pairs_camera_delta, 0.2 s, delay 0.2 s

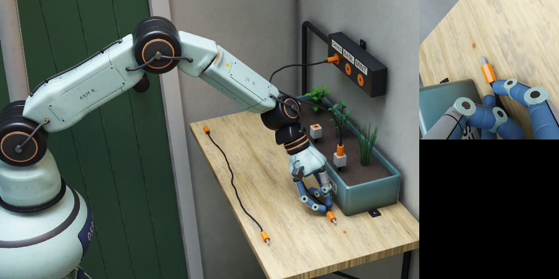R 286 158 1486, 46 89 8, -53 20 83, 20, tips 0 27 99, 12 7 146, -12 7 146. Camera 985, -8 -84 -54

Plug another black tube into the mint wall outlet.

position x=-34 y=+15 z=-1 rotation rx=+0.5 ry=+5.6 rz=+3.6 grip=+1 thumb thumb_x=+0 thumb_y=+1 thumb_z=+2 index index_x=+0 index_y=+0 index_z=+0 middle middle_x=+0 middle_y=+0 middle_z=+0
